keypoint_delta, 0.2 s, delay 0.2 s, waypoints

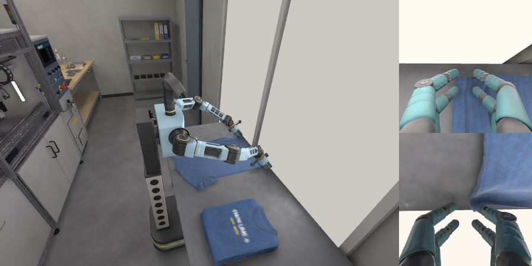R 507 959 993, 57 81 16, -27 0 96, 27, tips 19 -22 131, 19 21 131, -19 19 131, -19 -20 131. L 373 956 1404, 59 79 17, 28 0 -96, 25, tips 18 21 131, 19 -20 131, -19 -21 131, -19 21 131. Base. Camera 1810, 0 56 83, 100 -1 0

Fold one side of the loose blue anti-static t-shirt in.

R502499503504498492500499507t500497500i500505500m500505500r500495500 L501499501502499494497499511t500503500i500495500m500495500r500505501 B500500500
